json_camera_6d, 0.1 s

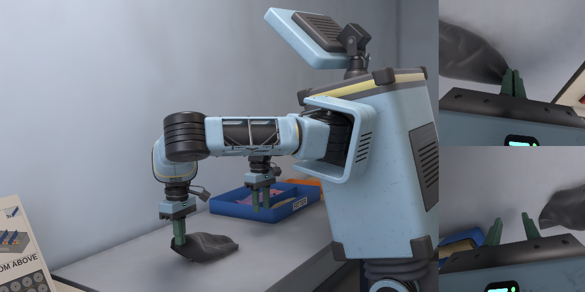R 140 204 1568, 5 99 13, -68 13 -72, 42. L -111 266 1328, 5 99 15, -55 15 -82, 2. Base. Camera 534, -5 -99 -14
{"right": {"position": [0.140, 0.204, 1.568], "rotation": [0.733, 0.056, -0.678, -0.679, 0.132, -0.722], "gripper": 0.042}, "left": {"position": [-0.111, 0.266, 1.328], "rotation": [0.835, 0.040, -0.550, -0.549, 0.148, -0.823], "gripper": 0.002}, "base": [0.000, 0.000, 0.000]}

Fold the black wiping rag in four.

{"right": {"position": [0.117, 0.211, 1.562], "rotation": [0.733, 0.059, -0.678, -0.679, 0.130, -0.723], "gripper": 0.042}, "left": {"position": [-0.127, 0.287, 1.311], "rotation": [0.794, 0.049, -0.606, -0.606, 0.145, -0.782], "gripper": 0.000}, "base": [0.000, 0.000, 0.000]}
